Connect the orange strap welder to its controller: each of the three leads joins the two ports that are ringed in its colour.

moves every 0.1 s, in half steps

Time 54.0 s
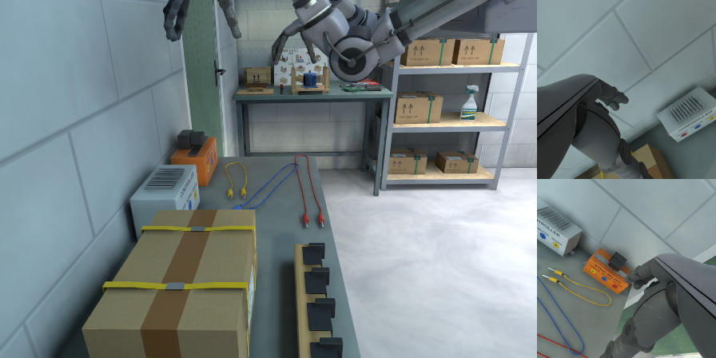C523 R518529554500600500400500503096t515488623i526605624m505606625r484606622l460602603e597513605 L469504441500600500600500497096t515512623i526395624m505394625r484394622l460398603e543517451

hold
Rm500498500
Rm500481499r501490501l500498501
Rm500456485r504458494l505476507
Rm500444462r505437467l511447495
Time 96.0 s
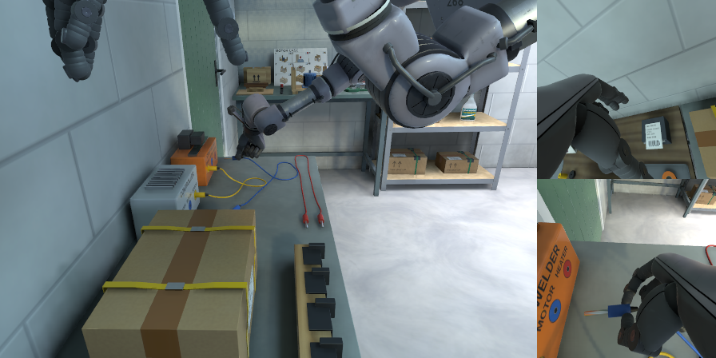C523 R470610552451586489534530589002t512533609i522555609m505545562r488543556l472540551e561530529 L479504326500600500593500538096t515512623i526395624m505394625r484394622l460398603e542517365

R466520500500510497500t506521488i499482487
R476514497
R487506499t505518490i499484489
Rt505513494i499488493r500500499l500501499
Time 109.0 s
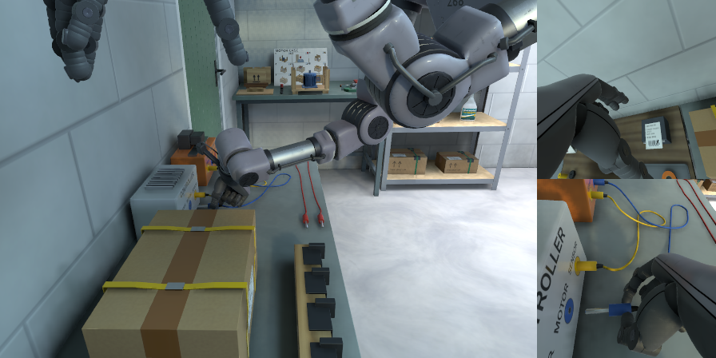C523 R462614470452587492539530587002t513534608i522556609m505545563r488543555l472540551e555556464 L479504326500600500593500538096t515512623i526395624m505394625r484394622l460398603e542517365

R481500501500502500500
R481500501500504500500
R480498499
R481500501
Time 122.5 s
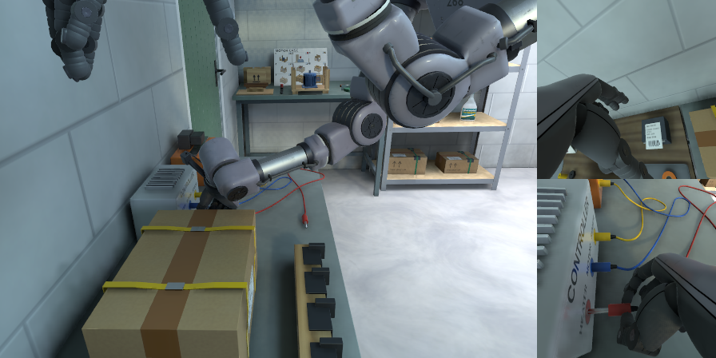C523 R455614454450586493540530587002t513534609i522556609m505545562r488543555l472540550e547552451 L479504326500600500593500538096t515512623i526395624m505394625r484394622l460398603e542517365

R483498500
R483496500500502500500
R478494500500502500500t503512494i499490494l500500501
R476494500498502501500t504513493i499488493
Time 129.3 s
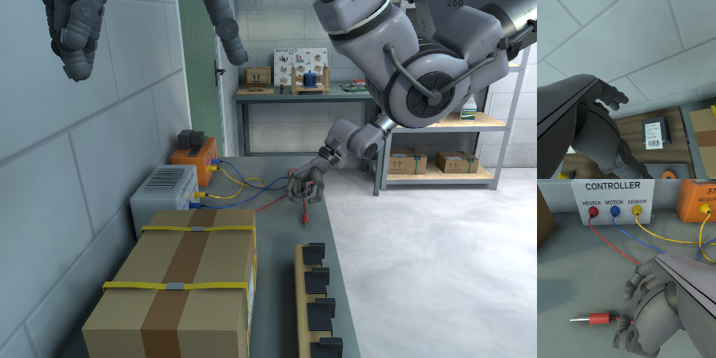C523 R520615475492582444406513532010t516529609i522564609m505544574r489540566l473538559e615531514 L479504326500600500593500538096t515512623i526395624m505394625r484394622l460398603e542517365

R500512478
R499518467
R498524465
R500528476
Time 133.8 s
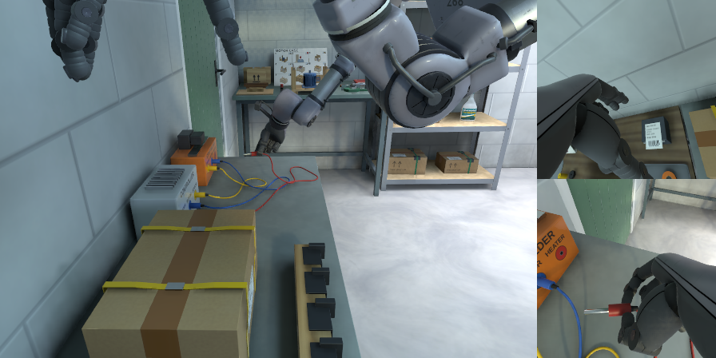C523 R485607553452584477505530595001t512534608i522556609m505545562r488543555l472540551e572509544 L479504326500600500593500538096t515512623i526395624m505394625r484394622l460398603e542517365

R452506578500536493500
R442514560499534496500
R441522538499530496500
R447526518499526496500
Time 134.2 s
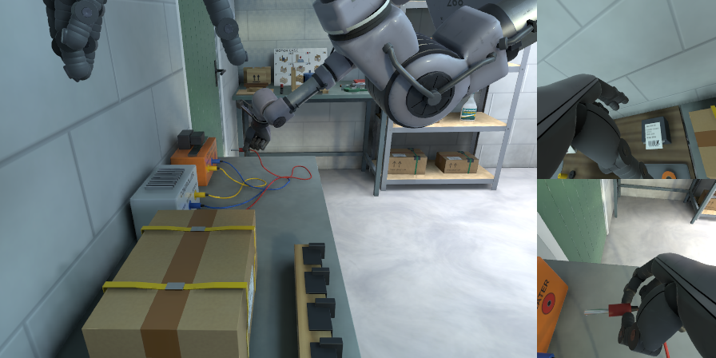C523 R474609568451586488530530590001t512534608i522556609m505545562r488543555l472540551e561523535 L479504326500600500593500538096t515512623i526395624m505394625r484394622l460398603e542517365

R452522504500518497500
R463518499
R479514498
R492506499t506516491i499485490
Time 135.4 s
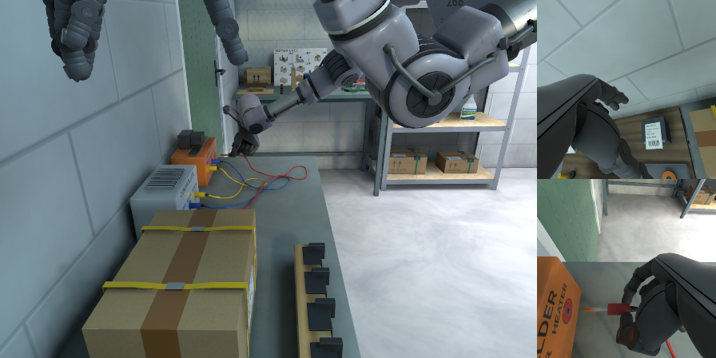C523 R465614568451587492538530588002t514534609i522556609m505546563r488543556l472541550e550532524 L479504326500600500593500538096t515512623i526395624m505394625r484394622l460398603e542517365

R484500501500502500500
R482500503
R480500499
R480500499
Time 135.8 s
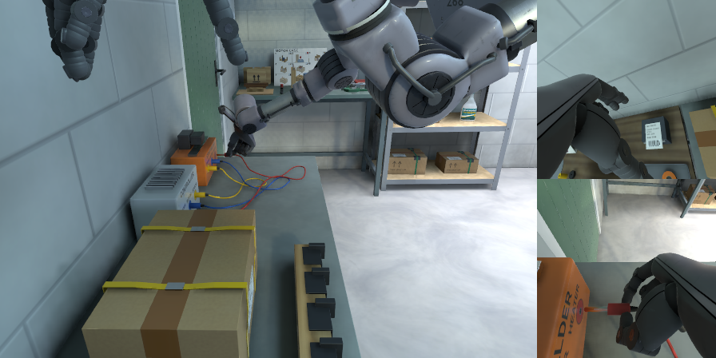C523 R461613569451587492539530587002t514534609i522556609m505546563r488543556l472541550e546533521 L479504326500600500593500538096t515512623i526395624m505394625r484394622l460398603e542517365

R481500501500502500500
R483498500
R483498500502504499500
R482498498502506499500
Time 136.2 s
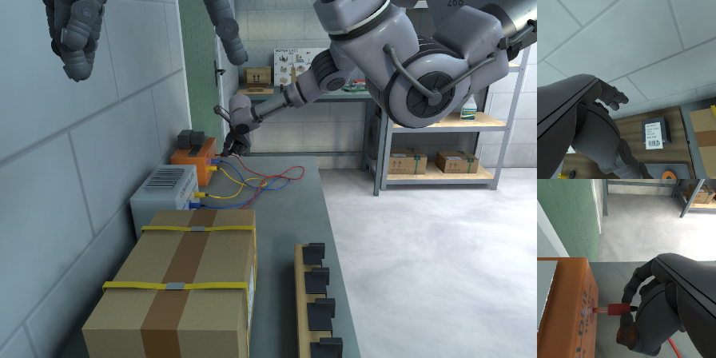C523 R458613569451587493540530587002t514534609i522556609m505546563r488543556l472541550e540533517 L479504326500600500593500538096t515512623i526395624m505394625r484394622l460398603e542517365

R479498498500504500500t503511495i499490495m500499500l500499501
R477496499t504513494i499488494
R482496498500502500500t504515493i499487492
R481496497t505516491i499485490
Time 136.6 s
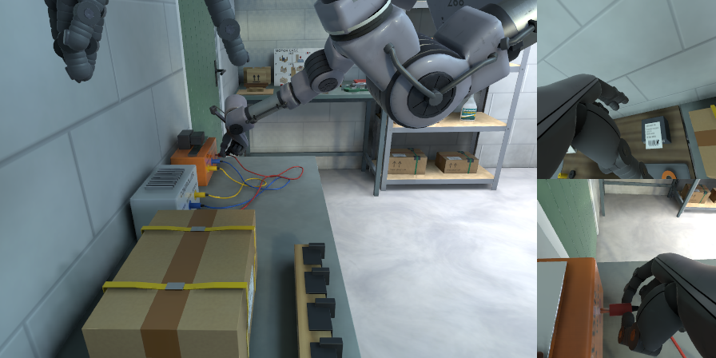C523 R456614569452587494543529586001t512535608i522556609m505545563r488543556l472540551e535533513 L479504326500600500593500538096t515512623i526395624m505394625r484394622l460398603e542517365

R478494496t506518491i499483489
R475492496t507519490i499481488
R472492495
R469492495
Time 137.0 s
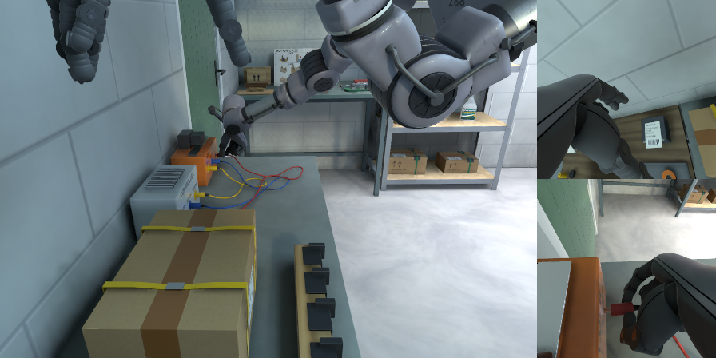C523 R454613569452588495543529585000t511536607i522557609m505545563r488543556l472540551e531532511 L480505326500600500593500538096t515512623i526395624m505394625r484394622l460398603e542517365

R472492495
R474494494
R472494495
R469492495
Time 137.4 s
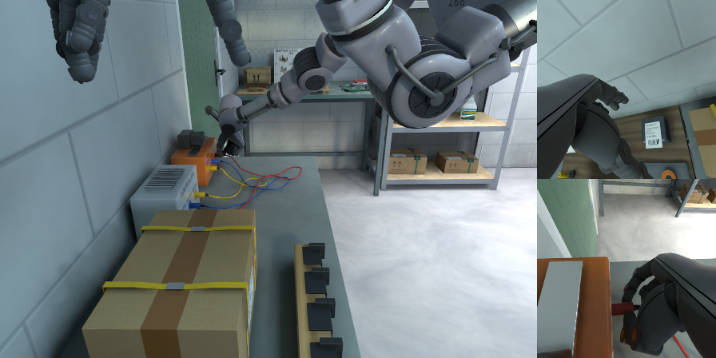C523 R452614569452588495544529585000t511536607i522557609m505545563r488543556l472540551e526531508 L480505326500600500593500538096t515512623i526395624m505394625r484394622l460398603e542517365

R469492495
R471490493
R478492496501498504500
R487494499500498507500
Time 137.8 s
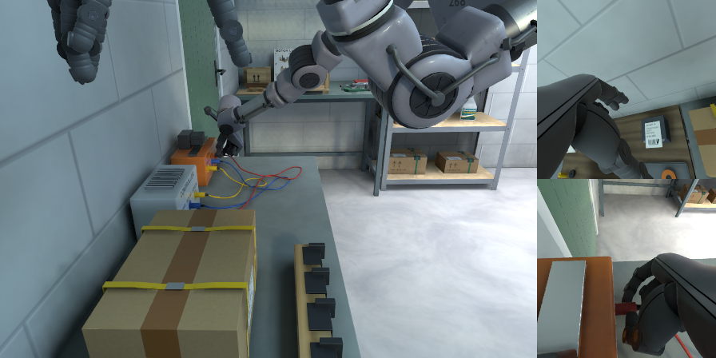C523 R451614569452588495544529585000t509537606i522556608m505545563r488543556l472540551e523529506 L480505326500600500593500538096t515512623i526395624m505394625r484394622l460398603e542517365

R494496499501498509500
R500498500500498507500
R500498500
hold
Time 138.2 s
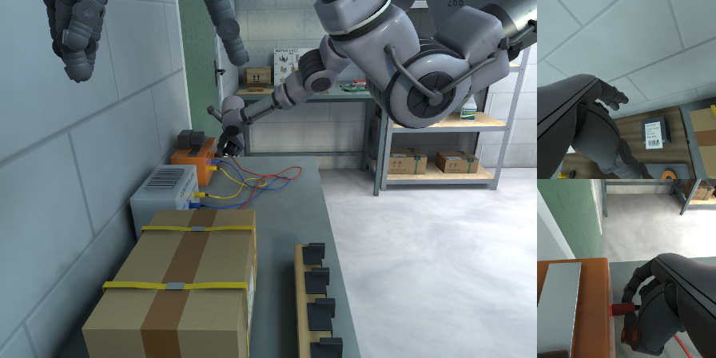C523 R452614569448585495542530586000t510536607i522556609m505545563r488543556l472540551e531533511 L479504326500600500593500538096t515512623i526395624m505394625r484394622l460398603e542517365

hold
R497498500t506513494i499487492
Rt502504498i500496498
Rt500499500i500500499
R497498500i500501500
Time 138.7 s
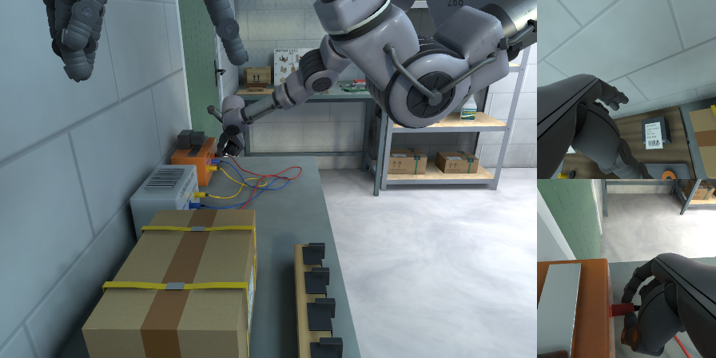C523 R452613569448585495542531586001t509535607i522558610m505545563r488543556l472540551e532533511 L479504326500600500593500538096t515512623i526395624m505394625r484394622l460398603e542517365

Rt500499500
Ri500501500
Rt500497500i500503500
R500498500t503492501i501508499m500499504r500499503l500499503
R506492501t504488502i501511499m500498507r500499505l500499504
R514482502t505488501i501511500m500498507r500499505l500499504
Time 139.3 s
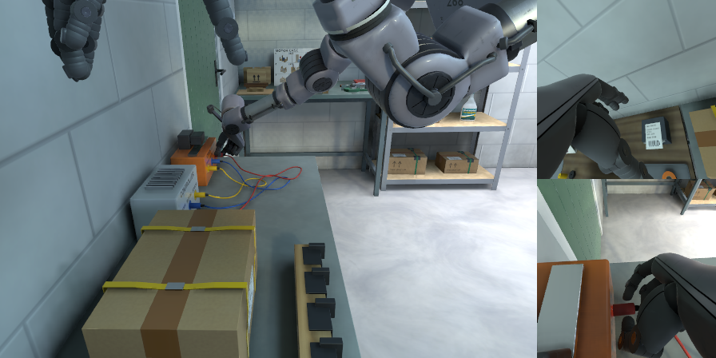C523 R452612569448585495542531586012t512527608i523566609m505543566r488542558l472539553e533533512 L479504326500600500593500538096t515512623i526395624m505394625r484394622l460398603e542517365

R526468502t503489500i501510500m500500506r500499505l500499505
R537456501500500503500t502490503i501510503m500501505r500499505
R553448499t501490506i501510507r500499504l500499504
R565442499t501489512i501511511r500499503
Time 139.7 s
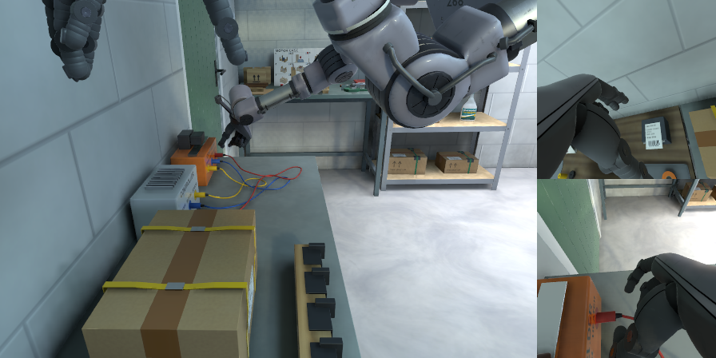C523 R460603569447585495542531586032t515514612i524579613m505544573r489541564l473538558e550527528 L479504326500600500593500538096t515512623i526395624m505394625r484394622l460398603e542517365

R562448498t500491512i500508511m500500501
R552460498t500495508i500505508
R539472497i500502504
R529480497t500499500
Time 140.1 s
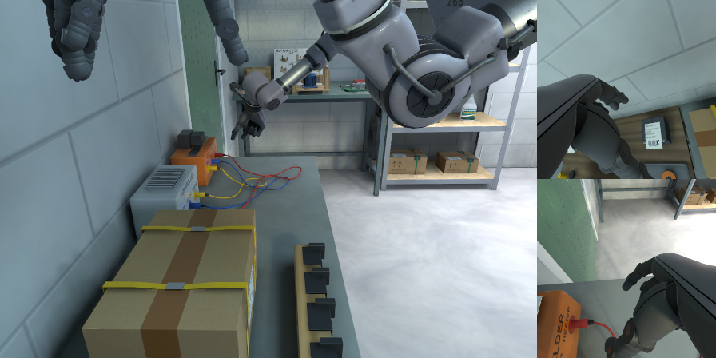C523 R472594569447585495541531586045t515506623i524588624m505544574r489540566l473538560e557504545 L479504326500600500593500538096t515512623i526395624m505394625r484394622l460398603e542517365

R513490498499500498500t500499500
hold
hold
R500500500
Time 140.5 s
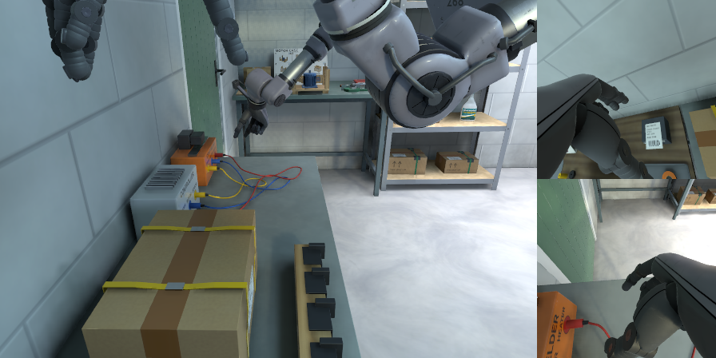C523 R473593568448585495542531586046t515505623i524588625m505544574r489540566l473538560e556498547 L479504326500600500593500538096t515512623i526395624m505394625r484394622l460398603e542517365

hold
hold
hold
hold
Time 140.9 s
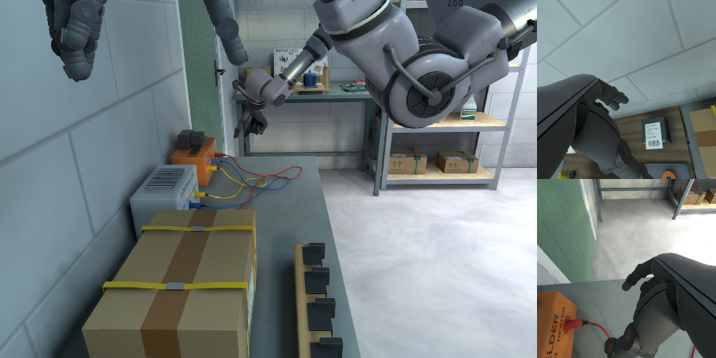C523 R474593568448585495542531586046t515505623i524588625m505544574r489540566l473538560e556498547 L479504326500600500593500538096t515512623i526395624m505394625r484394622l460398603e542517365

hold
hold
hold
hold
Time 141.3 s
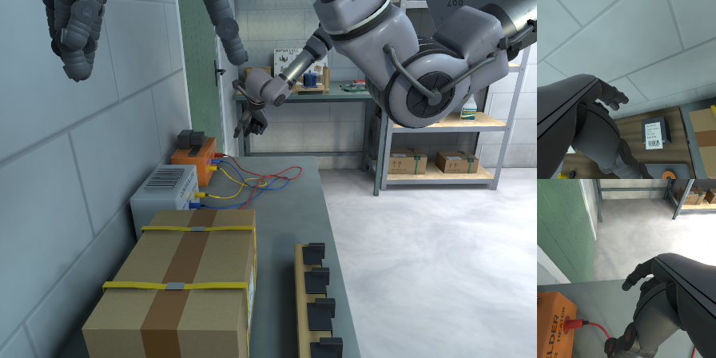C523 R474593568448585495542531586046t515505623i524588625m505544574r489540566l473538560e556498547 L479504326500600500593500538096t515512623i526395624m505394625r484394622l460398603e542517365

done
